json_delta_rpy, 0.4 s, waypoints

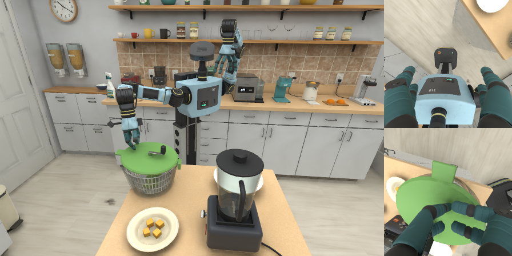R 302 -634 178, 24 -4 -97, -84 49 -23, 0, tips 1 1 132, 19 13 105, -19 12 105, -19 -13 106. L 283 -40 450, 0 0 -100, 0 -100 0, 112, tips 19 66 131, 19 -66 131, -19 -66 131, -19 66 131. Camera 1055 -938 628, -69 59 -42, 64 77 1

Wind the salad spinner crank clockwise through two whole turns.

{"right": {"position": {"x": -1.3, "y": -1.8, "z": -16.3}, "rotation": {"roll": 0.1, "pitch": 0.4, "yaw": 0.0}, "thumb": {"thumb_x": -0.2, "thumb_y": -0.4, "thumb_z": -0.3}, "index": {"index_x": 0.0, "index_y": 0.1, "index_z": 0.3}, "middle": {"middle_x": 0.0, "middle_y": 0.3, "middle_z": 0.7}, "ring": {"ring_x": 0.0, "ring_y": -0.4, "ring_z": 0.3}}, "left": {"position": {"x": -0.4, "y": -0.1, "z": 0.0}}}
